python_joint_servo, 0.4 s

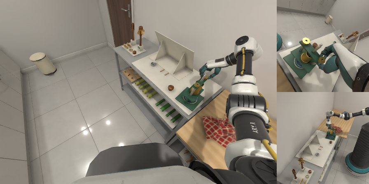R joints 50 42 56 65 -102 -69, 518 -492 220, 0 0 -100, 55 84 0, 20, tips 15 30 123, 24 65 125, 5 65 125, -10 40 63, -21 39 57. Torso joints 410. Base. Camera 71 -13 705, 60 -6 -80, -10 -99 0
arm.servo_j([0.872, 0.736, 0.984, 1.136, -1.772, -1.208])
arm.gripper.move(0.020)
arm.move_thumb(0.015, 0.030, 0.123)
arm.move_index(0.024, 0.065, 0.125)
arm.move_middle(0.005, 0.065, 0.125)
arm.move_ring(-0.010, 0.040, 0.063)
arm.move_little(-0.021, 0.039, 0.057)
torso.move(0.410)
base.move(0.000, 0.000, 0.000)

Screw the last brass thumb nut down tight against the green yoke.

arm.servo_j([0.723, 0.795, 1.180, 1.195, -1.636, -0.948])
arm.gripper.move(0.005)
arm.move_thumb(0.018, 0.063, 0.109)
arm.move_index(0.021, 0.045, 0.118)
arm.move_middle(0.005, 0.047, 0.117)
arm.move_ring(-0.009, 0.040, 0.058)
arm.move_little(-0.021, 0.040, 0.053)
